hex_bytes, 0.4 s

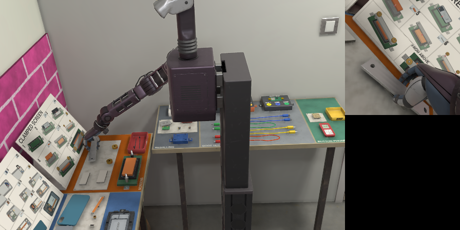R -479 1051 1495, 0 100 1, -100 0 -8, 27, tips 12 19 104, 20 58 105, 5 59 105, -8 34 48, -18 34 43. Base. Camera 1072, -4 51 86, 100 8 0

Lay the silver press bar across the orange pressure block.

90D6ED61380980285FDAD800800800800800800800800800800800800800800800800800800
